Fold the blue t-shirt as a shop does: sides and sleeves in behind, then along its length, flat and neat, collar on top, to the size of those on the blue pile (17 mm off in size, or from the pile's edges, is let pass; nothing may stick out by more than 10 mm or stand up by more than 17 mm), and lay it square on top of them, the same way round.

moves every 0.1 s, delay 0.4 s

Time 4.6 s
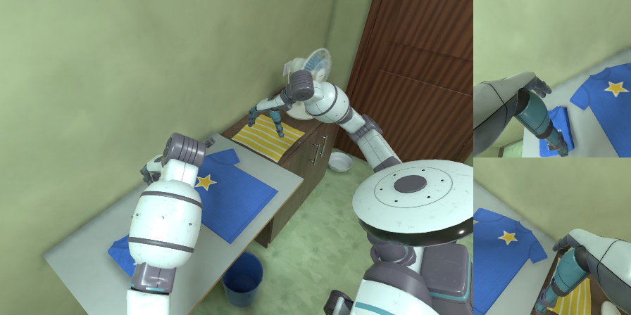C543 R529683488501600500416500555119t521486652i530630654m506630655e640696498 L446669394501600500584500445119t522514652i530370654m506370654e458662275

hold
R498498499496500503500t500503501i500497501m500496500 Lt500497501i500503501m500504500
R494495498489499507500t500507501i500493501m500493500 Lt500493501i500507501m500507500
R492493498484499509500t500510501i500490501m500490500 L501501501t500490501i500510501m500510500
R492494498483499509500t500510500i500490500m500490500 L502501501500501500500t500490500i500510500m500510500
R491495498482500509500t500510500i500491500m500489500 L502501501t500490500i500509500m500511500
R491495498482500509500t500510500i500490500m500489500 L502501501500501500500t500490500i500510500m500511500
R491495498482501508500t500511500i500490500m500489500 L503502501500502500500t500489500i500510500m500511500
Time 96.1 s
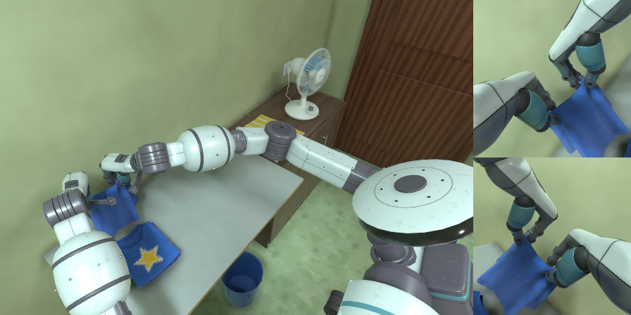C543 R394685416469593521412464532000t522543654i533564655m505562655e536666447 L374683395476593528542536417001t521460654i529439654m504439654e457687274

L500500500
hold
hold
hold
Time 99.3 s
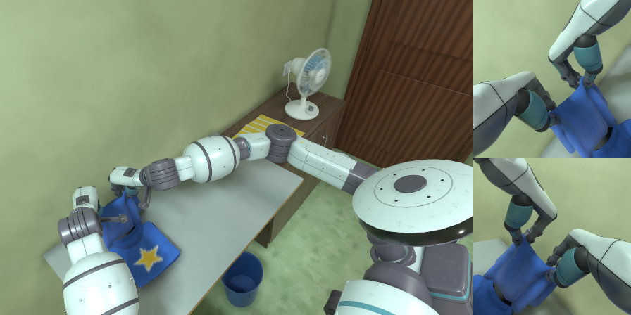C543 R400694410467592523413461531000t522543654i533564655m505562655e538672451 L381692389473592530541539417001t521460654i529439654m504439654e460693262

R517505486 L517505486500500500500
R517506485500500500500 L517505485
R517507485500500500500 L516507484
R516507486 L515508486501501500500
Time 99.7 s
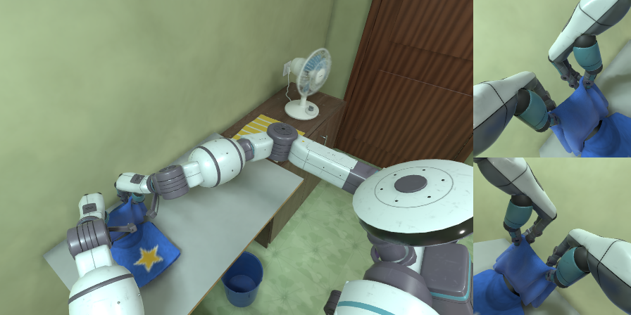C543 R407695404466591524414460531000t522543654i533564655m505562655e539672453 L388693382472591530540540418001t521460654i529439654m504439654e463694252

R515509487501500500500e500507501 L515509487e510498478
R515510487 L515510487
R515511487 L515511487
R514511488 L514512487
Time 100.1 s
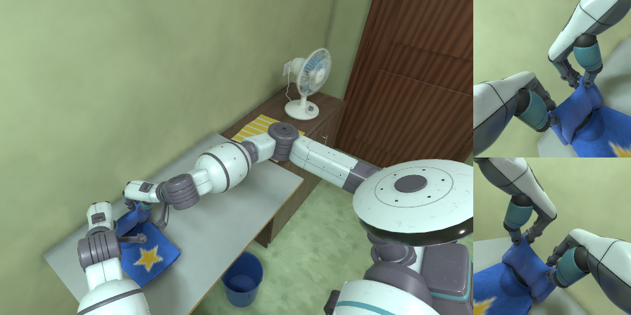C543 R414698397466591524414459531000t522543654i533564655m505562655e540673454 L395695376472591531540540418001t521460654i529439654m504439654e467695243

R513514488 L513514487
R513514488 L513514488
R513515489 L513515489
R512515490 L513515489
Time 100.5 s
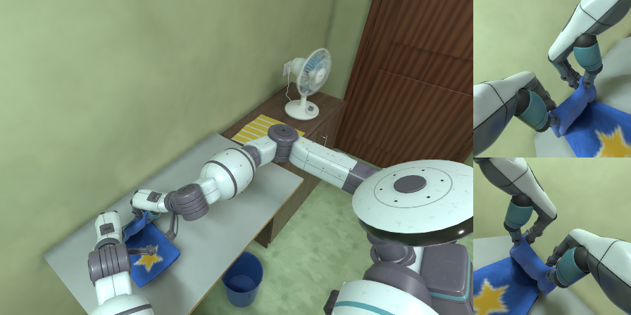C543 R420702392465590525414459531000t522543654i533564655m505562655e541676455 L401700371471591531540541418001t521460654i529439654m504439654e471694234

R512515490 L512515489
R511516490 L511516489
R511516490 L510516491
R510516491e500500500 L510516492
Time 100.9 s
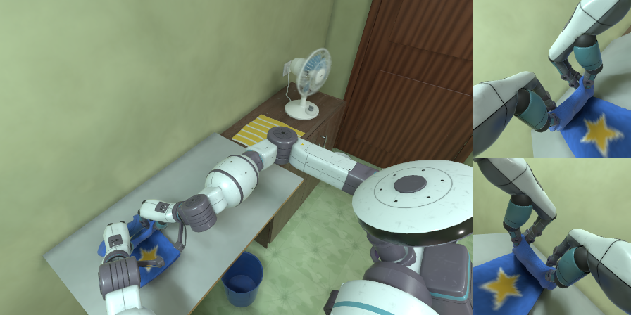C543 R426708387465591525414459531000t522543654i533564655m505562655e541679455 L407706366471591531540541418001t521460654i529439654m504439654e476695227

R509515492e500491500 L509515492
R509514492e499493499 L509514492
R508514493 L508514492
R507513494 L508514493
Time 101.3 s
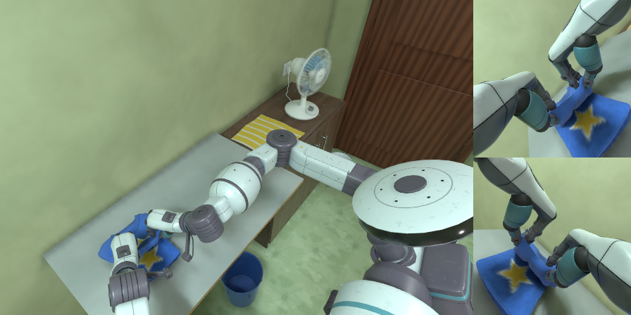C543 R431715383465591524414459531000t522543654i533564655m505562655e541682455 L411712361471591531540541418001t521460654i529439654m504439654e480694220

R506512495 L506512494
R506511495 L506511495
R505509496 L505509496
R504507497 L504507497
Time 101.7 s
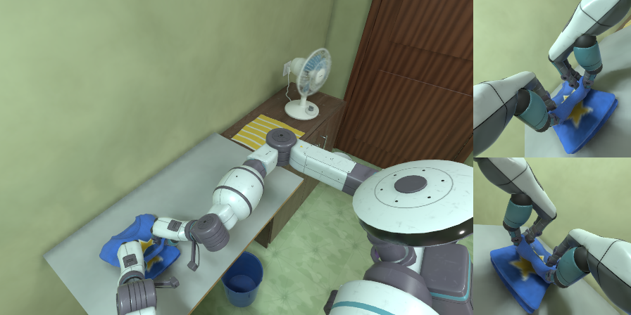C543 R434721379465591525414459531000t522543654i533564655m505562655e540680454 L415719358472591531540541418001t521460654i529439654m504439654e484694216

R502505498 L502506498
R501504498 L501504499
L500502499
hold
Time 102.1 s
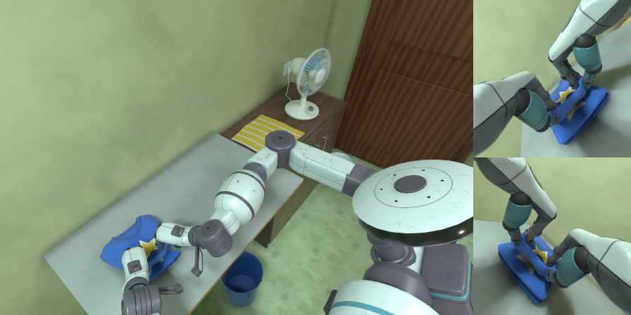C543 R437725378466591525414459531000t522543654i533564655m505562655e540683454 L417723356472591531540541418001t521460654i529439654m504439654e486693213

hold
hold
R501501499 L501501499
R502501498501500501500 L502501498501500501500
R502501497502500502500 L502501497502500502500
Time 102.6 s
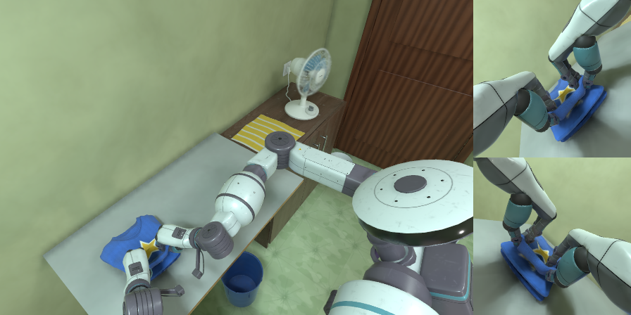C543 R437727377466591525414459531000t522543654i533564655m505562655e540684454 L418724356472591531540541418001t521460654i529439654m504439654e487693212

R503500495502500503500 L503501496503500503500
R503500495502500503500e497495496 L503501495502500503500
R503501495502500503500e497489496 L503501495502500502500
R502500496502500502500e497486496 L503500495502500502500
R503501496502500501500e497487496 L503501496502500502500
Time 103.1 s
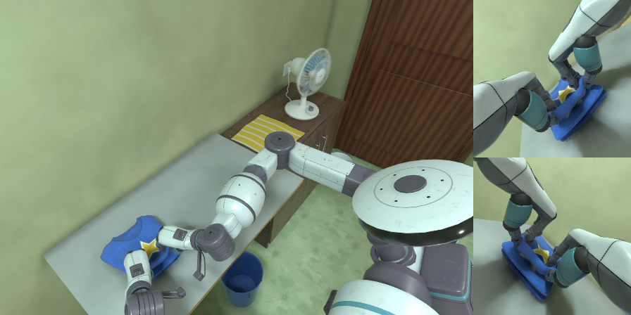C543 R438727376464589526415457530000t522543654i533564655m505562655e539684453 L418724355470589533539543419001t521460654i529439654m504439654e488693211

Re498492498 L501501497
L500501498
R500501500500500500500
hold
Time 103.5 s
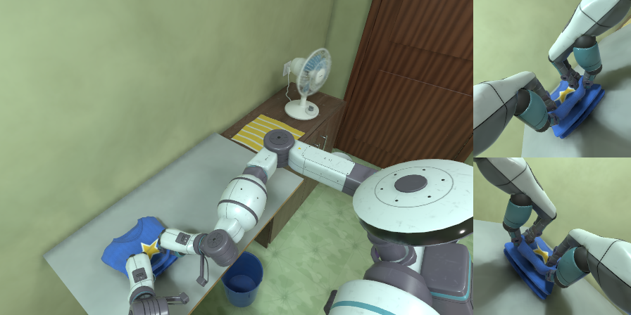C543 R439727374460587529417453529000t522543654i533564655m505562655e538680452 L420724353466587536538547420001t521460654i529439654m504439654e491691207

hold
hold
R500500500500499500500 L501500500500499500500
R499500500500498500500 L501500499500498500500
R499500501500498500500 L501500499500498500500
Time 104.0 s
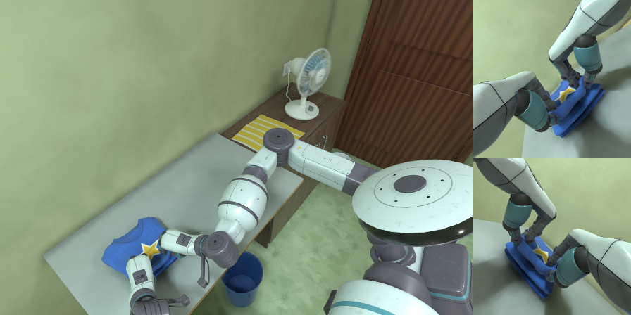C543 R439727374460587529417452528000t522543654i533564655m505562655e538678451 L420724352466587536537548421001t521460654i529439654m504439654e492691206

R499500502500498500500 L501501499500498500500
R499500501500498500500 L501501499500498500500
R499500501500497500500 L501500499500497500500
R499500501500497500500
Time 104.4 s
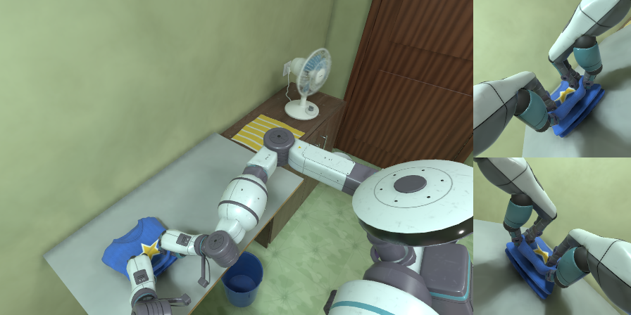C543 R439727374459587529416452527000t522543654i533564655m505562655e538678452 L420724352465587536539548421001t521460654i529439654m504439654e492691206

R499500501500498500500 L501500500500498500500
hold
hold
hold
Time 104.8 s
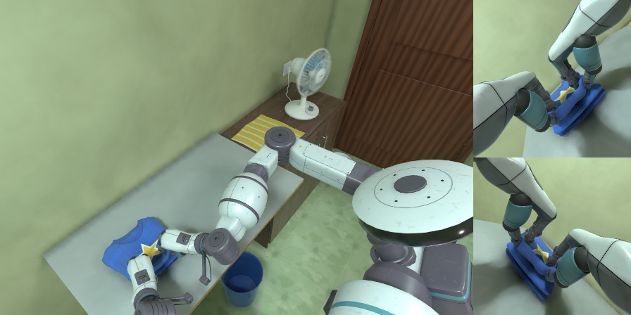C543 R439727374459587528416452524000t522543654i533564655m505562655e539678453 L420724352464587535542548423001t521460654i529439654m504439654e492691206

R501500500m502489494 Lt504465487i499521490m502510495
Rt502520492i497492496m501501497 L501500499t502479493i500505498m501498499
R501499500t500492499i498517501m500516500 L502499499t501505499i501480503m501477502
R501499499t499472501i500532501m500539502 L502499498t500524500i500469501m500468502
R502499498t500467501i498536500m500533500 L502499498t500531500i500466498m502467499
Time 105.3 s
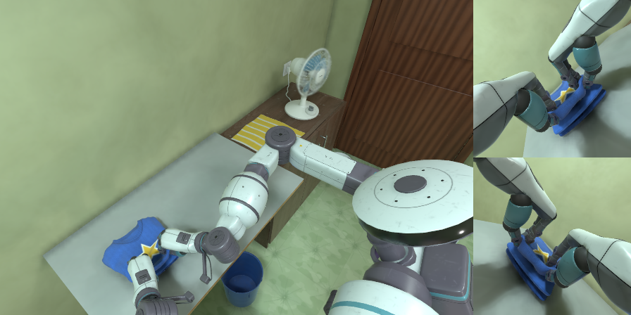C543 R438727374458587527415452523000t522543654i533564655m505562655e540678454 L420724352463587534542548423001t521460654i529438655m504439654e492691206

R502499498t500478500i498522499m500519499 L502499499t500522500m501481498
R502498498t500493499m500505499 L501498499t500508500m501491499
R502498499i500501499 L501499498i500498500m500498500
R502499498t500501500m500501500 L502499498t500499500
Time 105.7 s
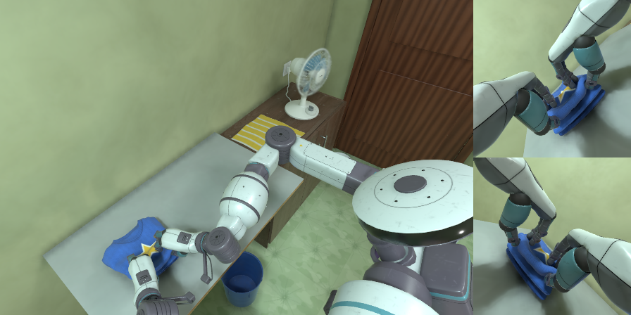C543 R439726374458587527415452523041t521527654i532587656m506590656e540677454 L421724351463587534542548423038t522472653i530414657m504412656e493690205

R503499498 L503499498
R503499497 L503498498
R503498498 L503499498
R503498498 L503499498
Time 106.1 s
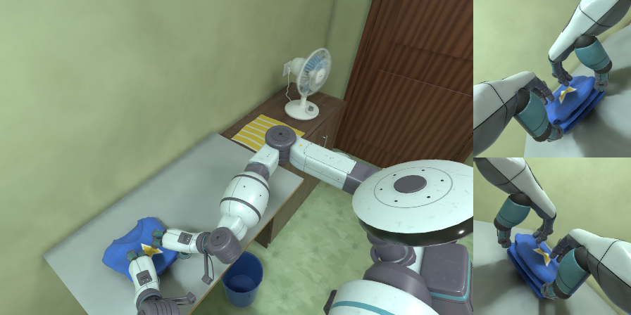C543 R440726373458587527415452523067t521514653i530601655m506601655e540677454 L422723351463587534542548423067t522486653i530399654m506399655e493690205

R502498498 L503498498
R502497498 L503497498
R503497498 L503497498
R503496498 L502496497
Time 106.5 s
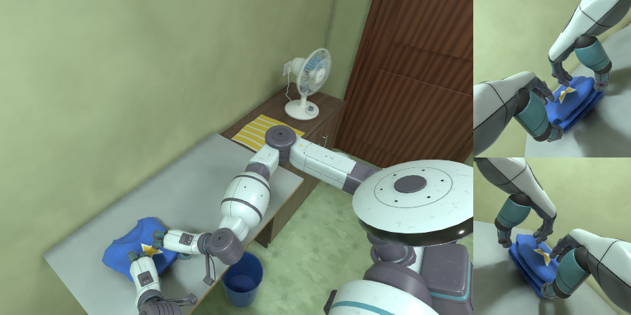C543 R441725372458587527415452523066t521515653i530601654m506601655e540677454 L423723350463586534542548423066t522485653i530399655m506399654e494689204

R503495498 L502494497
R502493498 L502492498
R502492498 L502491499499500499500
R502490500499500498500 L500490499498500498500
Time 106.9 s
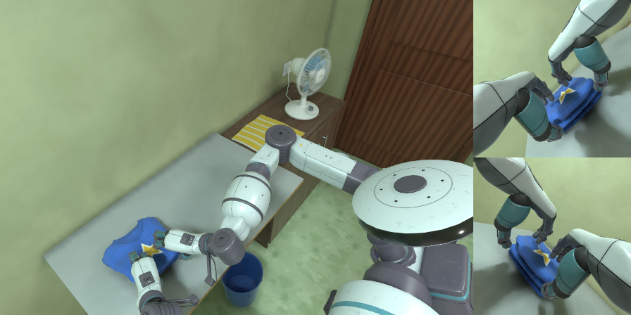C543 R442724371458587527415452523066t521515653i530601654m506601655e539676453 L424722349464587534542548423066t522485653i530399655m506399654e495687203

R502490502497500497500 L498490499497500497500
R501488504496501496500 L495489499496500495500
R500488505495501494500 L494488499496501494500
R500486507495501493500 L493487499495501494500e490501510
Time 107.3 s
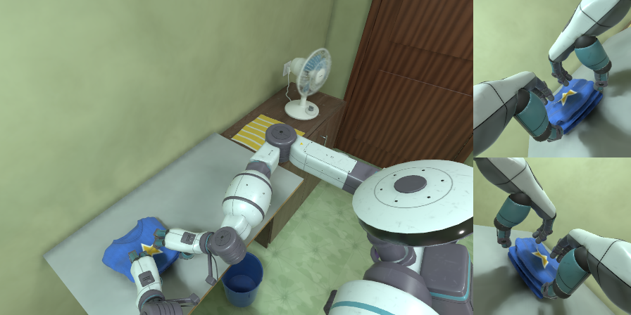C543 R443721371458587527415452523066t521515653i530601654m506601655e539674453 L425718348464587534543547423066t522485653i530399655m506399654e496686202

R500486508495501493500 L491486499494501494500e487500513
R499486510494501493500 L489486500494501493500
R499488512493501493500 L487488501494501492500
R498487515493501493500 L484489501494501492500
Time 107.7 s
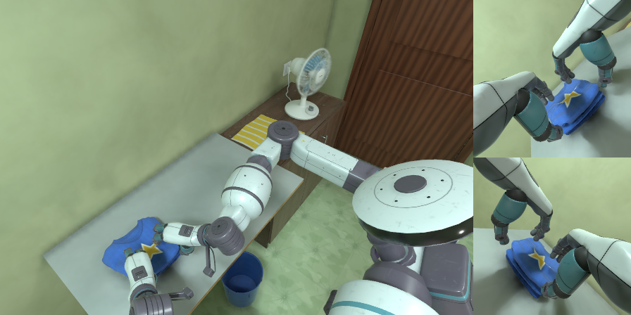C543 R444716372465591522412460527066t521515653i530601654m506601655e541672455 L424714347471591529545540420066t522485653i530399655m506399654e493687204

R497489516494501492500 L482489501493501492500
R497490517494501492500 L481489501493501493500
R496491518494501492500 L480491502494501493500
R496493519494501493500 L478493502494501493500
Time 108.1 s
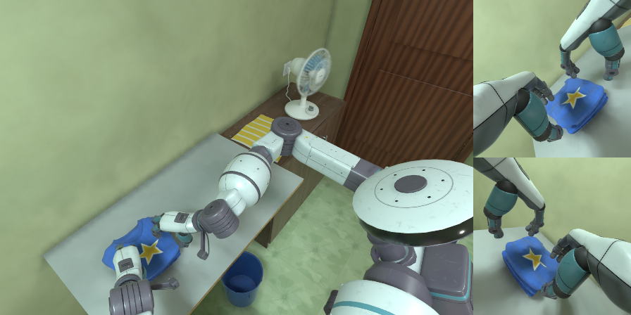C543 R444710376475596514409472531066t521515653i530601654m506601655e543670458 L419708347481596521547528416066t522485653i530399655m506399654e487688211

R495494519494501493500 L478495503494501493500
R495495519494501494500 L479496503494501494500
R495496519495501495500 L480497503495501495500
R496498517496501495500 L481497502496501495500
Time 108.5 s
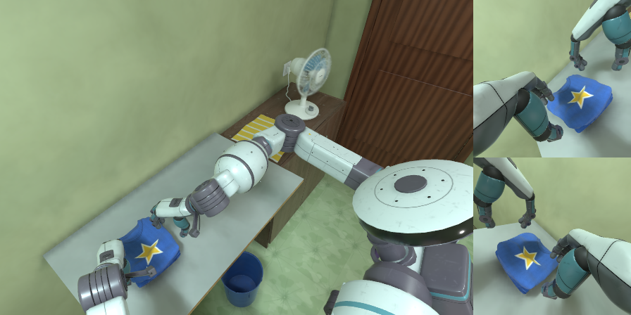C543 R443706383487599505407486534066t521515653i530601654m506601655e547669461 L411704347493599513548515414066t522485653i530399655m506399654e479690221

R497498514497501496500 L484499502496500496500
R498498508498500498500 L490499501
hold
hold
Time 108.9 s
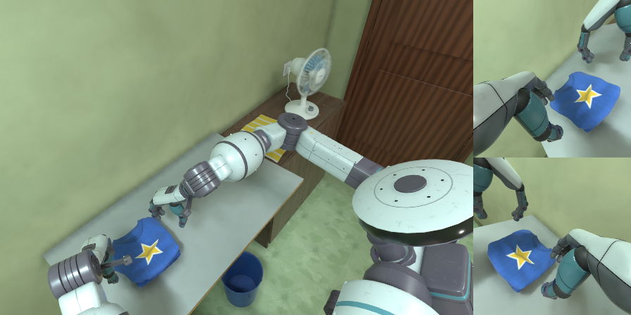C543 R442705391495600497407497537066t521515653i530601654m506601655e549669464 L403703348502600505547504412066t522485653i530399655m506399654e472691233

R500500499
hold
hold
hold
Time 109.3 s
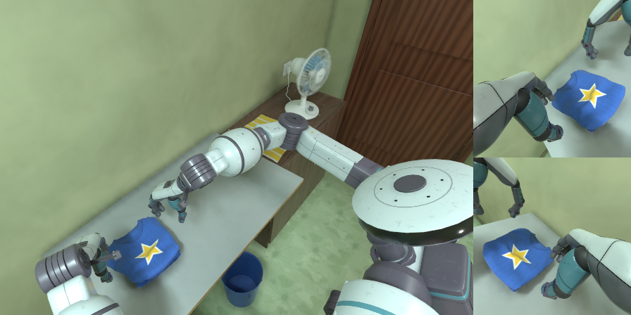C543 R441704394498600495407500537066t521515653i530601654m506601655e550669465 L400703348505600502547500412066t522485653i530399655m506399654e469691239

R499501500 L499501500
hold
hold
hold
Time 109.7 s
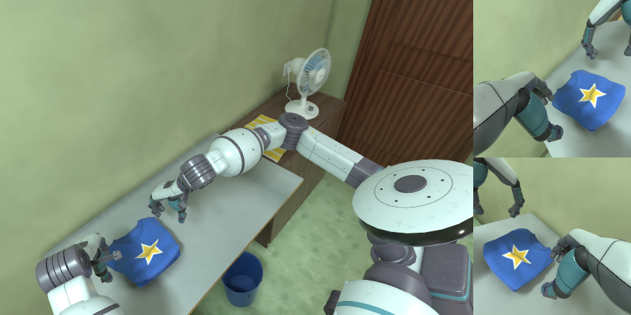C543 R441704394498600495407500537066t521515653i530601654m506601655e550669465 L400703348505600502547500412066t522485653i530399655m506399654e469691238

R500502504500501500500 L498501500
R499504507501502500500 L495504499499499500500
R498506509501502499500 L492506499499498500500
R498507510501502499500 L491508499500498501500
R497509511501503500500 L490510499500497501500
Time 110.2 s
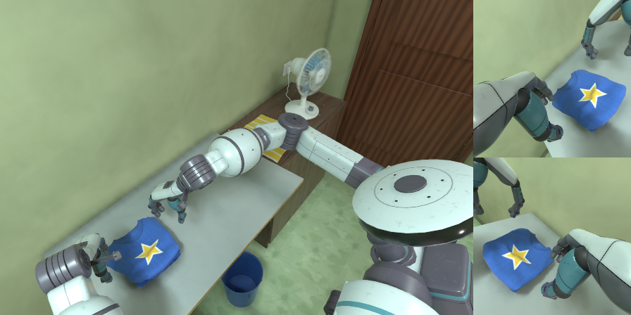C543 R441704394498600495407500537066t521515653i530601654m506601655e550669465 L399703348505600502547500412066t522485653i530399655m506399654e469691239

R497510510501503500500 L490511499499497501500
R497513510501503500500 L491513500499497501500
R497515510501503500500 L491515500500497501500e501500498
R497517510501504499500 L492518500500497501500e501502498
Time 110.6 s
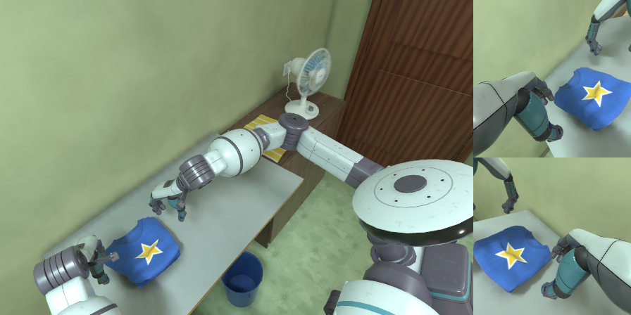C543 R440707398499600496408501540066t521515653i530601654m506601655e551670465 L396706348504600502550500413066t522485653i530399655m506399654e468691239

R497518509501504499500 L492518500500497501500
R497520507501503500500 L493521500499497501500
R497521507501503500500 L494520500499497502500
R497522506501503500500 L495521501499497501500
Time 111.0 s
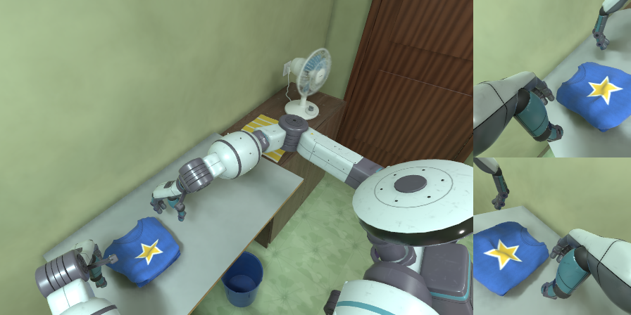C543 R439713402499600498410500544066t521515653i530601654m506601655e551672466 L392711348503600501554499416066t522485653i530399655m506399654e468692240

R497522505501503500500 L496521501500497501500
R497522503501503500500 L497520501500497501500
R498520503501503500500 L498520500500498501500
R498518502 L498517501500498501500
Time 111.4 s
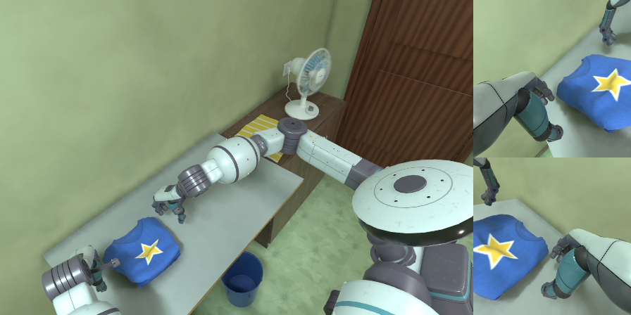C543 R438722406500600499413500549066t521515653i530601654m506601655e551676466 L389720348502600500557499418066t522485653i530399655m506399654e469695239

R498515501500501500500 L499515501
R499509500500501500500 L500509501
R500503500
L500499500500499500500
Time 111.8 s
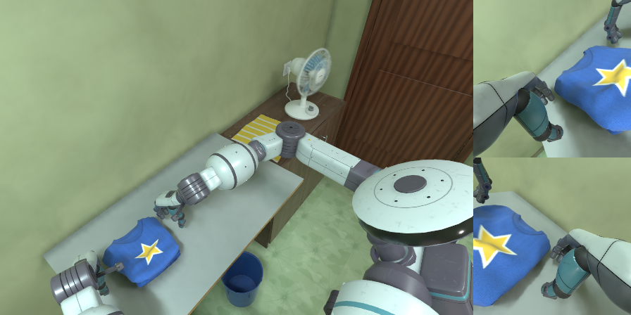C543 R437731407500600500415500552066t521515653i530601654m506601655e550680465 L388729348501600500560500420066t522485653i530399655m506399654e470698239

hold
hold
hold
hold
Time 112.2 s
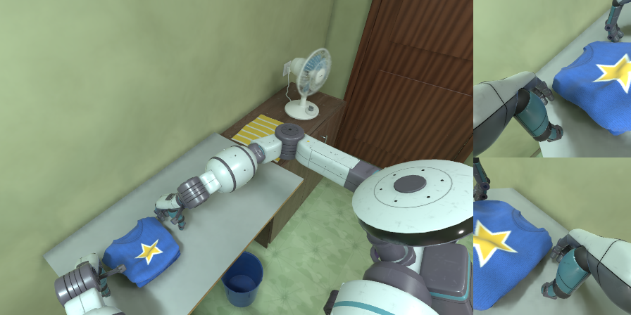C543 R436734408500600500415500553066t521515653i530601654m506601655e550682465 L387732348500600500561500421066t522485653i530399655m506399654e470699239

hold
R501499500
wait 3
R498500497500501500500 L502501502
R497499495 L503501504
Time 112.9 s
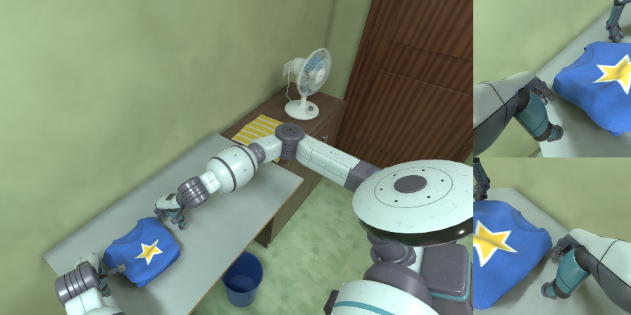C543 R436734408500600500415500553066t521515653i530601654m506601655e550682465 L387732348500600500562500421066t522485653i530399655m506399654e470699239

R496499494500501500500 L504501504
R496500495500502500500 L504500504e500497499
R497500495 L504500504
R498499496500501500500 L504499504
R498498496500502500500 L504499504
